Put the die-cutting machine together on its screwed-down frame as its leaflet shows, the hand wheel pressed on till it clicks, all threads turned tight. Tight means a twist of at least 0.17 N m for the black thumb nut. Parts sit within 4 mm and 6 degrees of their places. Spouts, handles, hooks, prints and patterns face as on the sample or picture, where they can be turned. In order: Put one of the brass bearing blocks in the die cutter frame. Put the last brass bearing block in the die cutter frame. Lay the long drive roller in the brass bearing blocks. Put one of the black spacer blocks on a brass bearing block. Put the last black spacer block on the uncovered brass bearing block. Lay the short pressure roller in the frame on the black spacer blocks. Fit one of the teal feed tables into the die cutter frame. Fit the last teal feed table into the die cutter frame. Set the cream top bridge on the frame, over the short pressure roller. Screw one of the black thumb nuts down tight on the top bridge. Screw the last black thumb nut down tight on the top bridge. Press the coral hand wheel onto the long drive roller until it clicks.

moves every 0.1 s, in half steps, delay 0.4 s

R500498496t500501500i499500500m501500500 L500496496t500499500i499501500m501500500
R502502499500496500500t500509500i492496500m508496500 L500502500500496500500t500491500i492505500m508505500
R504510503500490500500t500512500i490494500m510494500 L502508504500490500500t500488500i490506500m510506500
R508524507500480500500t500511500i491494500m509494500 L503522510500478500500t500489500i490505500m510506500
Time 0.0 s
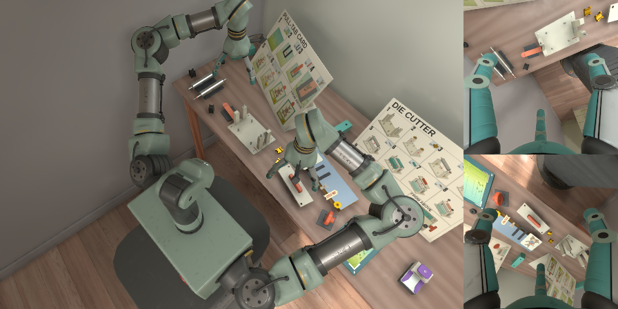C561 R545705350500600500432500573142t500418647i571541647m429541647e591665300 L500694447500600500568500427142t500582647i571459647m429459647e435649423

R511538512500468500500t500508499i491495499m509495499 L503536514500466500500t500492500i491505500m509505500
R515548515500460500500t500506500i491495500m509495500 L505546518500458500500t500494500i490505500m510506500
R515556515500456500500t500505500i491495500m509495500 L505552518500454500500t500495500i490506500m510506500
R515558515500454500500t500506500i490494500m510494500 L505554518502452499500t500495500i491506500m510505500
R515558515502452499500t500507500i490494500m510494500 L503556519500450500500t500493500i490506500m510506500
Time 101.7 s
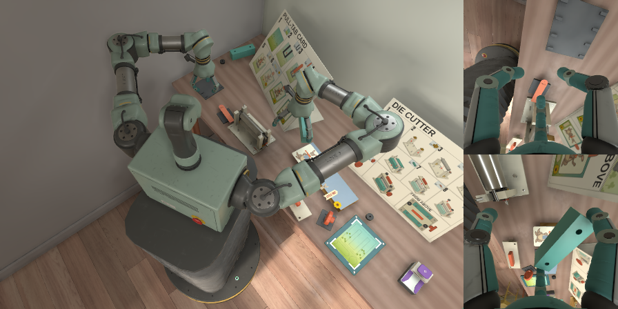C561 R553734415500600500600500506142t500418647i573542644m426542645e595664362 L467744472500600500511500599062t500539647i534480647m466481647e399679455

R396500535500452502500
R410504537500458502500
R426506536502464500500
R448508531502472500500
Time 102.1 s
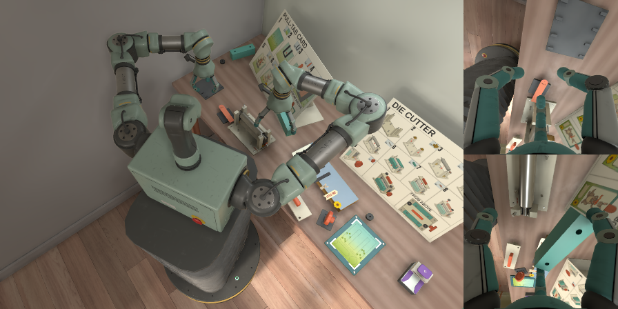C561 R537732419501600500595499530142t500418647i573542644m426542645e587662372 L467744472500600500511500599062t500539647i534480647m466481647e399679455

R465506525502480500500
R482504515500488500500
R491502509500494502500
hold
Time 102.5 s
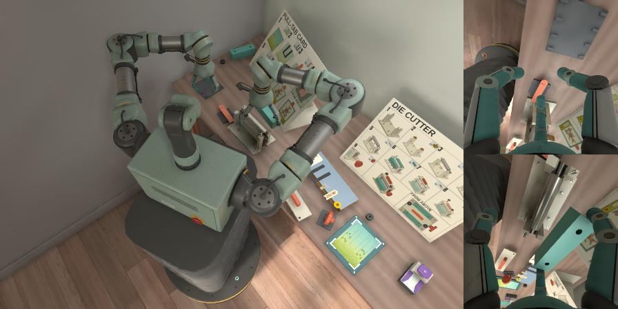C561 R521733425500600499585500553142t500418647i573542644m426542645e576661384 L467744473500600500511500599062t500539647i534480647m466481647e399679455

hold
R500498498502498500500
hold
hold
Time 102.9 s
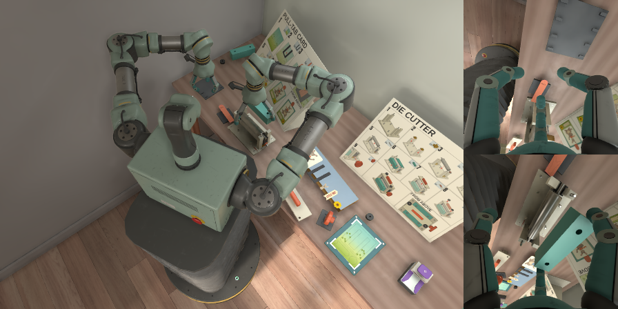C561 R516734429501600500579500561142t500418647i573542644m426542645e572662388 L467744473500600500511500599062t500539647i534480647m466480647e399679455

hold
hold
hold
R503496495
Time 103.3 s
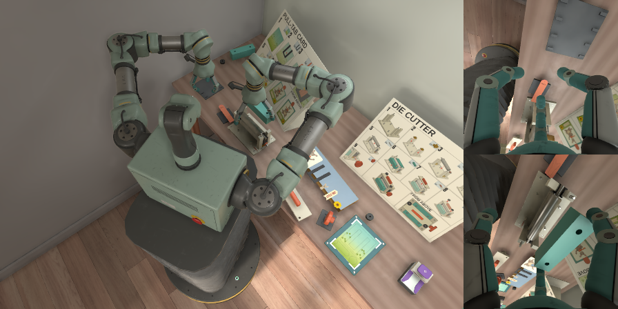C561 R516735429500600500579500562142t500418647i573542644m426542645e572662388 L467744472500600500511500599062t500539647i534480647m466481647e399679455

hold
hold
hold
hold
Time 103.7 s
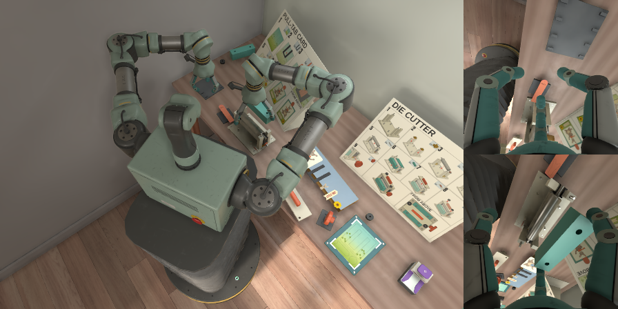C561 R516735429500600500579500562142t500418647i573542644m426542645e572662388 L467744473500600500511500599062t500539647i534480647m466481647e399679455

R502516498
R502534500
R502556498498500498500
R502566498
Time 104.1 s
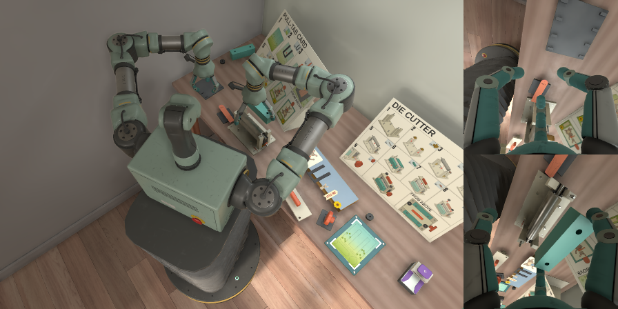C561 R516734429500600500579500562142t500418647i573542644m426542645e572662388 L467744473500600500511500599062t500539647i534480647m466481647e399679455

R502574498
R502574498
R502572498
R501568496
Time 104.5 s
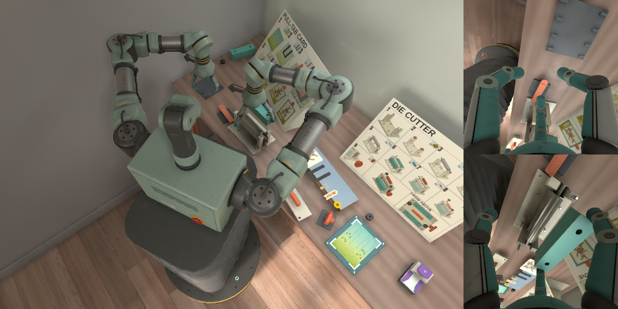C561 R517739429500600500579500562142t500418647i573542644m426542645e572665389 L467744472500600500511500599062t500539647i534480647m466481647e399679455

R501556496
R499542496
R500530498
R500526498
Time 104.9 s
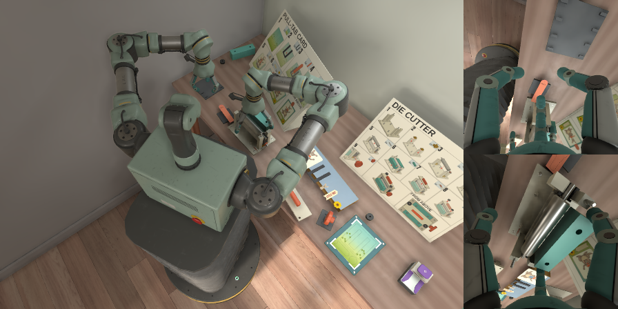C561 R517752430501600499579500562142t500418647i573542644m426542645e572673391 L467744473500600500511500599062t500539647i534480647m466481647e399679455

R500524498
R501522496
R501518496
R501512496
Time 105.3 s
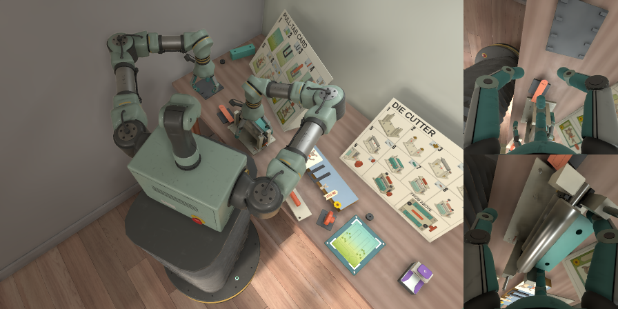C561 R517760429501600499579500562142t500418647i573542644m426542645e571679392 L467744473500600500511500599062t500539647i534480647m466481647e399679455

hold
hold
hold
hold
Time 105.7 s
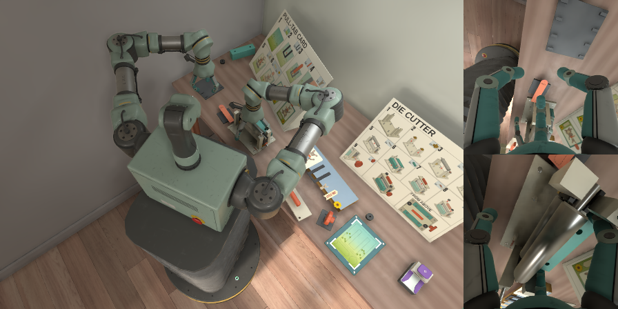C561 R517765430501600499579500562142t500418647i573543644m426542645e571682393 L467744473500600500511500599062t500539647i534480647m466481647e398679455

Ri509505495m491505495
hold
Ri509505495m491505495
Ri509505494m492504494
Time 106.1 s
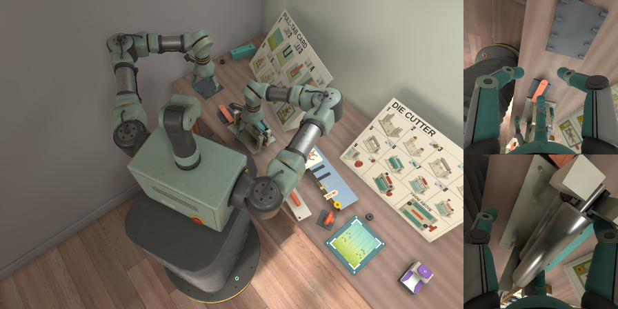C561 R517765430501600499579500562142t500418647i573543644m426542645e571682393 L467744473500600500511500599062t500539647i534480647m466481647e398679455

R500498498i508504494
Rm496501497
Ri503501497m498500498
Ri499499500m501498500
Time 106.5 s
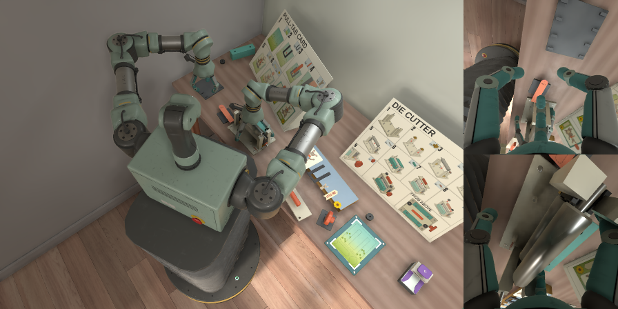C561 R517765429501600499579500562142t500418647i581548640m418547641e571682393 L467744473500600500511500599062t500539647i534480647m466481647e398679455

Ri497498502m503497503
Rm505496504
Rt500499500m503498503
Rm503499503
Rm503500502
Rt500499499i499499500m502501501
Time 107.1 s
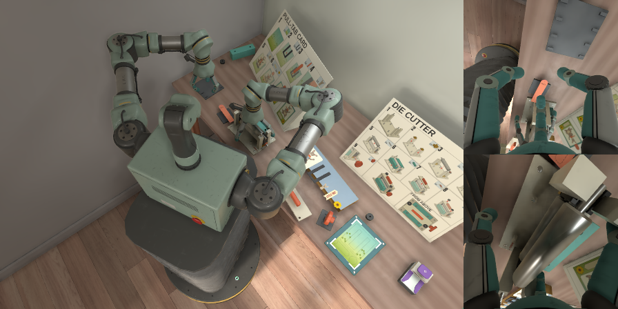C561 R517765430501600499579500562142t500418647i586550636m416548638e571682393 L467744473500600500511500599062t500539647i534480647m466481647e399679455

R501490496t500499499m500501499 L497496494500496500500t500491500i493504500m507504500
R501478496m498501498 L495496491500488500500t500497499i497502499m503502499
R502454498t500501500i500499500m497500498 L488496484500478500500t500491498i488507497m512507497
R500428498t500502501i500499501 L479498477500468500500t500495500i496502500m504502500
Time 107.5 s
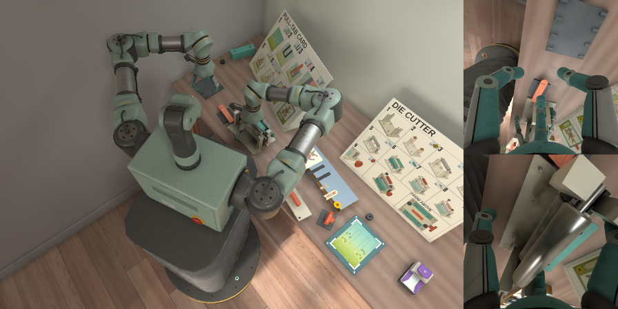C561 R517765430501600499579500562142t500417647i584549637m420547641e571682393 L467744473500600500511500599062t500539647i534480647m466481647e398679455

R500410498i499499501m498500499 L472498470500460500500t500497501
R500404498t500502501 L467498468500454500500t500497501i498501501m502501501
R499416496t500501500 L469496466500452500500t500496499i494504499m506503499
R500434498 L469496466500450500500t500487495i484510493m516509493
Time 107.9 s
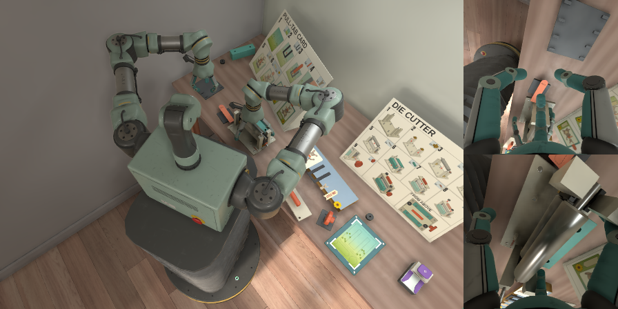C561 R517763429501600499579500562142t500417646i583548637m419548640e571680393 L466744472500600500505500600051t500534646i529484646m471484646e397679455

R501454496500504502500 L469498466500450500500t500497499i497502499m503502499
R503468494500512500500t500501500 L467498468500450500500t500502502i504498502m496498502
R506474487500524500500 L469498468500450500500t500506503i508495504
R509474479500536500500 L469496466500450500500
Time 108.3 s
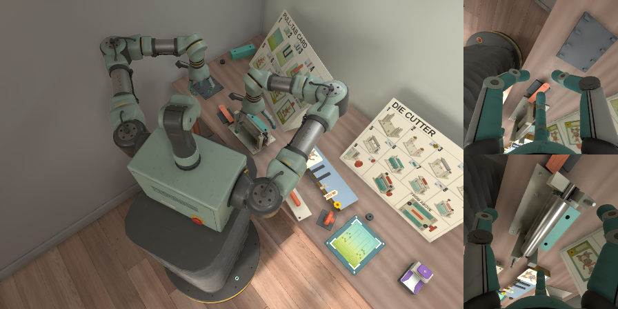C561 R517748430501600500579499562142t500419647i582547638m417548639e572670391 L461744467500600500481500598040t500528646i524486646m476486646e392681453

R512474470500544500500 L467498466500452502500
R513474466500548500500 L469496466500452502500
R513476464500548500500 L467496466498452500500
R513478464502548500500 L469496466498450500500
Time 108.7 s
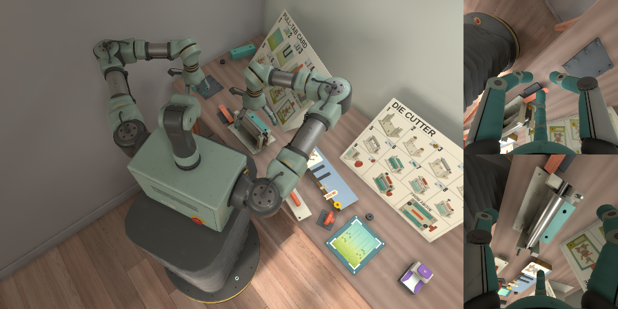C561 R517742429501600499582500557142t500420647i582547638m417548639e572667389 L456744462501600500454500589035t500526646i522488646m478487646e386683451

R513478462500548500500 L467498468500450500500
R515480462500548500500 L469498466500450500500
R515480462500548500500 L467498466500450500500
R515480462500548500500 L469496466500452500500
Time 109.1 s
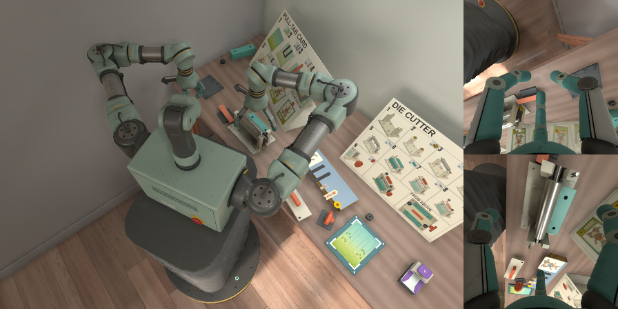C561 R519738424500600499595500531142t500420647i582547638m417548639e576665385 L449744456500600500429500570038t500527647i523487647m476486647e379685448

R515480460500550500500 L467498466500452500500
R515480460500550500500 L469498468500452500500
R515482460500548500500 L469498468500452500500
R517484459500548500500 L474496471500456500500
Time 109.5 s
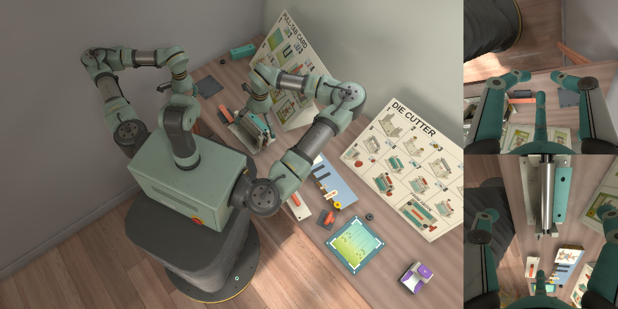C561 R521735419500600500600500507142t500420647i582547638m417548639e580664382 L445744452500600500413500550038t500527647i523487647m476486647e375686446

R517484459500548500500 L478496475500464500500
R517484461500550500500 L483496480500474500500
R515484460500548500500 L488498486500482502500
R515486460500548500500 L493498491500488502500
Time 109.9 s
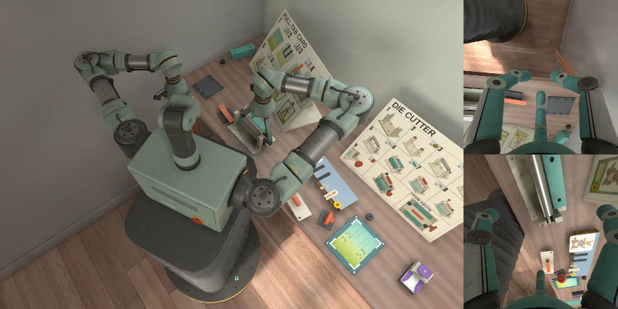C561 R524732412500600500597500476142t500420647i582547638m417548639e584663377 L439744446500600500402500521038t500527647i523487647m476486647e368688442

R515488460500548500500
R517492459500548500500
R515496462500546500500
R513500466500542500500
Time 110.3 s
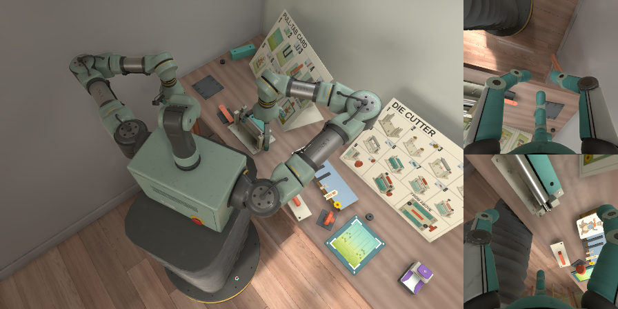C561 R526730406500600500588500453142t500420647i582547638m417548639e587663373 L436744444500600500400500507038t500527647i523487647m476486647e366689440

R510504472500534500500
R507508481500526500500
R504508487500516500500
R501506494500510500500
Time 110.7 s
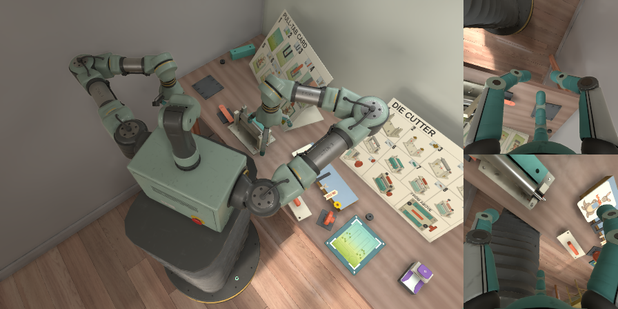C561 R528729400500600500572500431142t500420647i582547638m417548639e591664369 L436744443500600500400500504038t500527647i523487647m476486647e366689440

hold
hold
hold
B500500501
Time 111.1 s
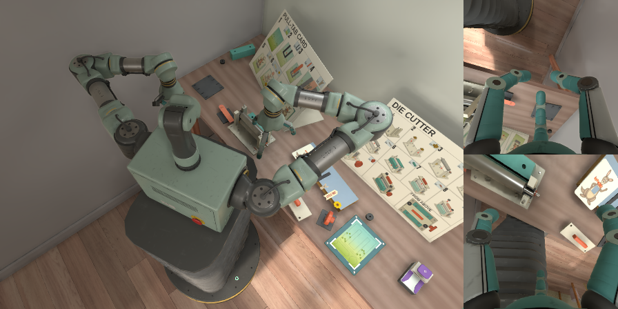C561 R530730397500600500559500420142t500420647i582547638m417548639e593666367 L436744443500600500400500504038t500527647i523487647m476486647e366689440

B502502508
B505506523
L498498498 B508510540
R496498502 B511513554
B513516564
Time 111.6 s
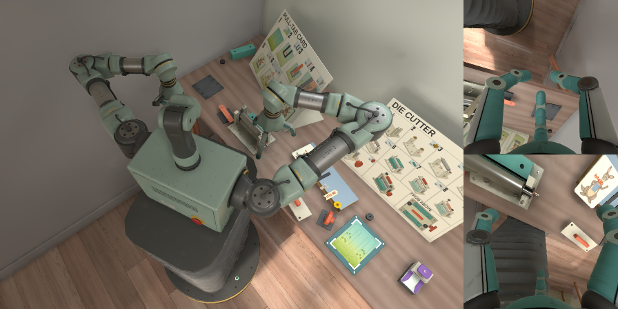C561 R530730397500600500558500418142t500420647i582547638m417548639e593666367 L436744443500600500400500504038t500527647i523487647m476486647e366689440

B514518571
B514519573
B513517570
B512515563
